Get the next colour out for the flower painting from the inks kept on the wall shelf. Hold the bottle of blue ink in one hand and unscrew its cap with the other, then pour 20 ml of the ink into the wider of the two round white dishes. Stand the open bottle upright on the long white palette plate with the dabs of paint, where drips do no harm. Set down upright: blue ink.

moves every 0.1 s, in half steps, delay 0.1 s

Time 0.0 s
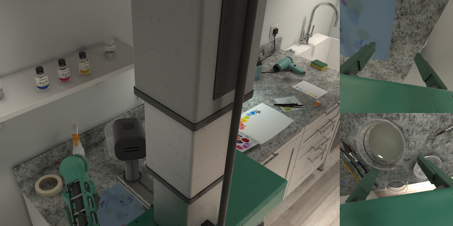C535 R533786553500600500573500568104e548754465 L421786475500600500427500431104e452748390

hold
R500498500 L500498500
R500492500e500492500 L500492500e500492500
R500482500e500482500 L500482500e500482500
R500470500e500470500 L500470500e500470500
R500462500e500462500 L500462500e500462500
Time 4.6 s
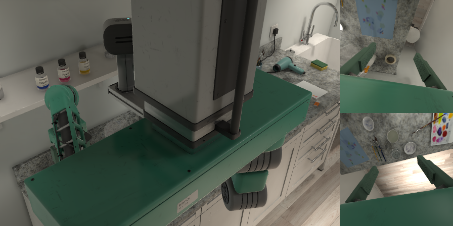C535 R533716553500600500573500568104e548683465 L421715476499600501424500434092e453677389

L502474506509542511500
L504468507510552515500
L503464510511558519500
L503464510511560522500
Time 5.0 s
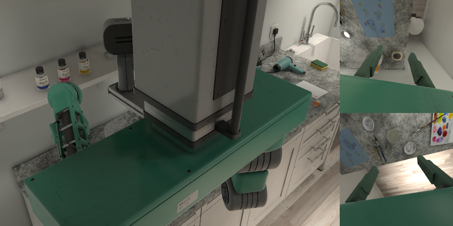C535 R533716553500600500573500568104e547683465 L421710477492599508409496459066e455678386

L502462509509562524500
L502464509506560526500
L503462510505560527500
L503462510503558529500
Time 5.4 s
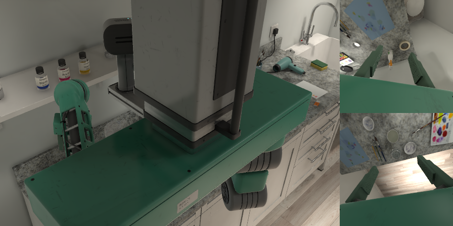C535 R533716553500600500573500568104e547683465 L422703479482596519402482497066e458680383

L504462507502558530500
L505462509500558531500
L505462509499558533500
L503460510498556535500
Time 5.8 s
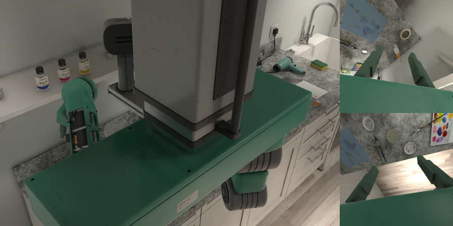C535 R533716553500600500573500568104e547683465 L423696480472592529413463533066e460683381

L503462510497554537500
L503460510495554538500
L502460509494552539500
L504460507492552540500
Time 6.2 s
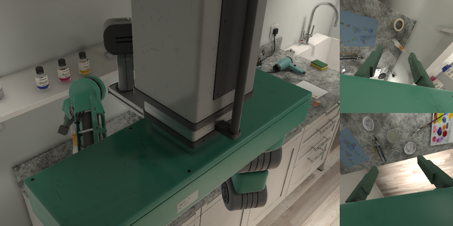C535 R533715553500600500573500568104e547683465 L423688482463584539442446562066e462686379

L504462507492550540500
L505460509491548542500
L505460509488546544500
L505458509487546547500
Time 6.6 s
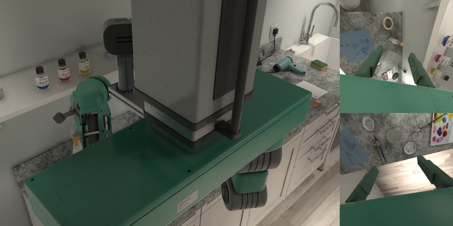C535 R533715553500600500573500568104e547683465 L424680484455576548481440578066e464688378

L504458507487544547500
L505458509487542547500
L497460515484540550500
L487458524486538551500
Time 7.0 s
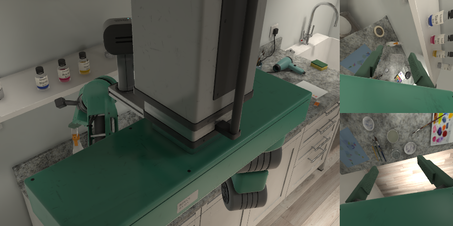C535 R533715553500600500573500568104e547683465 L425673485448565555523448582066e465690376

L468458540485536554500
L454458554488532554500
L439458570490528556500
L429458580492526556500
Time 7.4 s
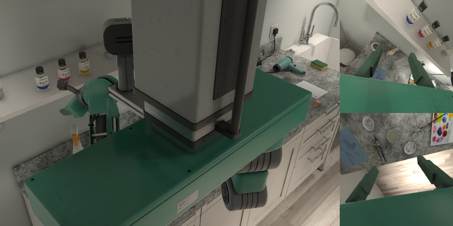C535 R533715553500600500573500568104e547683465 L419665494441551562556470577066e464689380

L428462579493522550500
L437468568496516542500
L453478547497510531500
L470486530500506521500
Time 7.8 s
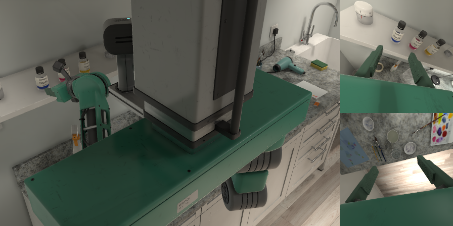C535 R533715553500600500573500568104e547683465 L406658507436535568571495570066e460687387

L484492516
hold
L498500501500500500500
hold
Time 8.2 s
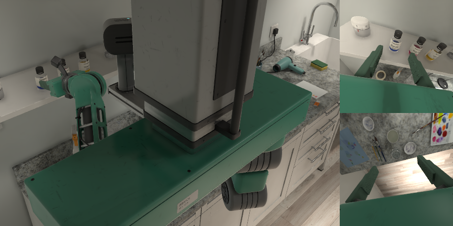C535 R533715553500600500573500568104e548683465 L403656510435531569573500569066e460687388

hold
L492506509
L481514521
L464526538
L450530550
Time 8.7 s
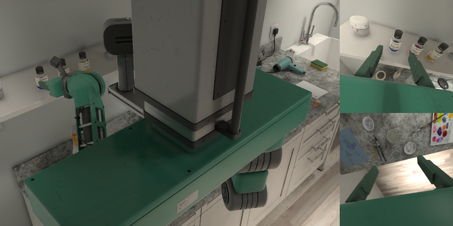C535 R533715553500600500573500568104e547683465 L401658513435531569573500569066e458686390

L441538557
L443534556
L453530547
L464522538
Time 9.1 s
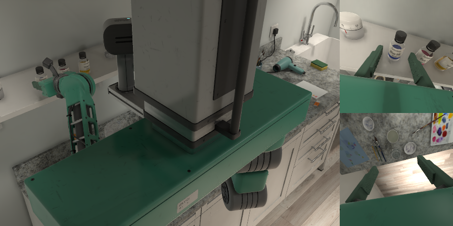C535 R533715553500600500573500568104e548683465 L390665523435531569573500569066e454684397

L477514525
L484506516
hold
hold
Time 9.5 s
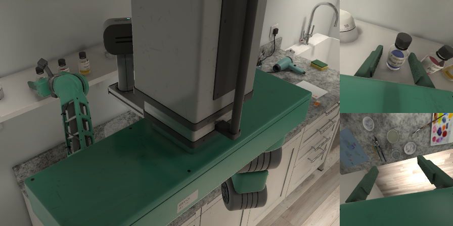C535 R533715553500600500573500568104e547683465 L386667528435531569573500569066e452682400

L500500500
hold
hold
L500500500500500500464
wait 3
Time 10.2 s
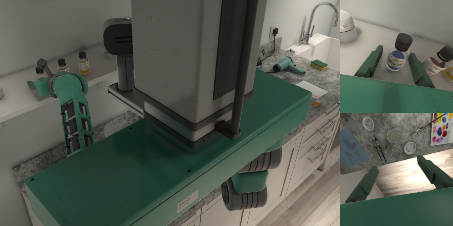C535 R533715553500600500573500568104e547683465 L386667528435531569573500569064e452682400

hold
hold
hold
hold
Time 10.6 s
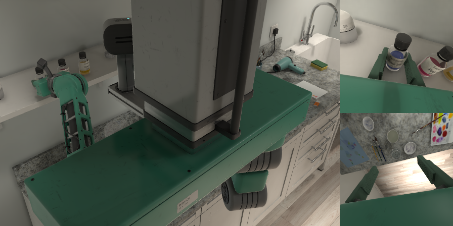C535 R533715553500600500573500568104e548683465 L386667528435531569573500569039e452682400

hold
hold
hold
hold
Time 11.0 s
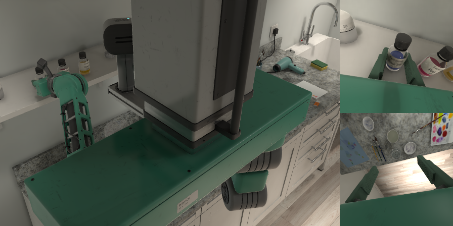C535 R533715553500600500573500568104e548683465 L386667528435531569573500569038e452682400

hold
hold
L500496500
L500492500
